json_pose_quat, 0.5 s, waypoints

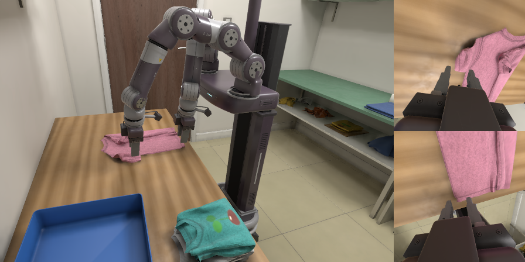R 289 122 841, 3 -23 -97, -1 -97 23, 34. L 498 170 846, 3 -22 -97, -1 -98 22, 41. Base. Camera 581 964 1326, -35 -82 -45, -93 37 5
{"right": {"position": [0.289, 0.122, 0.841], "rotation": [0.115, 0.993, -0.001, 0.017], "gripper": 0.034}, "left": {"position": [0.498, 0.170, 0.846], "rotation": [0.111, 0.994, -0.001, 0.017], "gripper": 0.041}, "base": [0.000, 0.000, 0.000]}

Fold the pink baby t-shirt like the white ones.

{"right": {"position": [0.293, 0.123, 0.800], "rotation": [0.116, 0.993, -0.002, 0.020]}, "left": {"position": [0.501, 0.167, 0.798], "rotation": [0.112, 0.994, -0.002, 0.019], "gripper": 0.034}}
